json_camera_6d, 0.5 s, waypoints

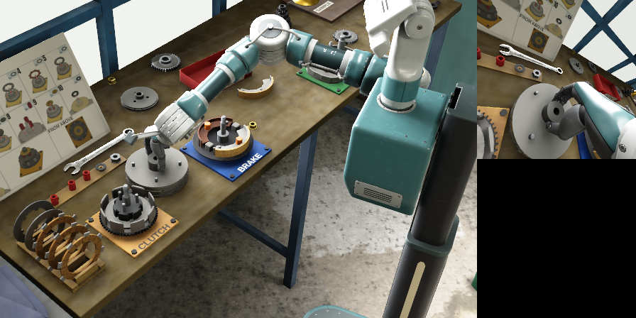R -209 3 1690, -3 74 67, -42 -62 67, 36, tips 16 21 125, 24 73 125, 6 71 125, -10 42 56, -22 42 51. Base. Camera 2044, 3 -74 -67
{"arm": {"position": [-0.209, 0.003, 1.690], "rotation": [-0.906, 0.263, -0.332, -0.422, -0.616, 0.665], "gripper": 0.036, "thumb": [0.016, 0.021, 0.125], "index": [0.024, 0.073, 0.125], "middle": [0.006, 0.071, 0.125], "ring": [-0.010, 0.042, 0.056], "little": [-0.022, 0.042, 0.051]}, "base": [0.000, 0.000, 0.000]}

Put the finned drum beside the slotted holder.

{"arm": {"position": [-0.209, 0.004, 1.691], "rotation": [-0.906, 0.261, -0.334, -0.423, -0.615, 0.665], "gripper": 0.021, "thumb": [0.016, 0.022, 0.124], "index": [0.024, 0.073, 0.126], "middle": [0.005, 0.070, 0.125], "ring": [-0.010, 0.042, 0.056], "little": [-0.021, 0.042, 0.051]}, "base": [0.000, 0.000, 0.000]}
